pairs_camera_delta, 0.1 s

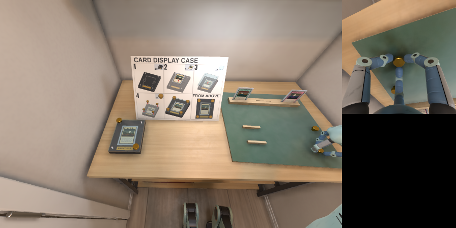R 630 149 573, 0 63 78, -64 -60 48, 28, tips 0 -23 144, 18 10 143, -19 11 143. Base. Camera 571, 0 -62 -79

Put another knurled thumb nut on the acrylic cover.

position x=+1 y=+0 z=+1 rotation rx=+0.1 ry=+0.1 rz=-0.1 grip=+16 thumb thumb_x=+0 thumb_y=-6 thumb_z=+3 index index_x=+8 index_y=+4 index_z=+3 middle middle_x=-7 middle_y=+3 middle_z=+4
